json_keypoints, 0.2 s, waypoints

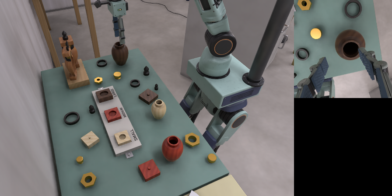R 354 -348 1086, 0 2 -100, 0 -100 -2, 69. Base. Camera 633 652 1673, -28 -65 -70, -92 40 0
{"arm": {"points": [353.8, -349.9, 1205.5, 353.5, -303.3, 1086.3, 353.6, -392.5, 1084.8]}, "base": [0.0, 0.0, 0.000]}

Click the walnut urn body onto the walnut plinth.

{"arm": {"points": [353.2, -353.1, 1197.5, 352.8, -307.4, 1077.9, 352.9, -396.6, 1077.2]}}
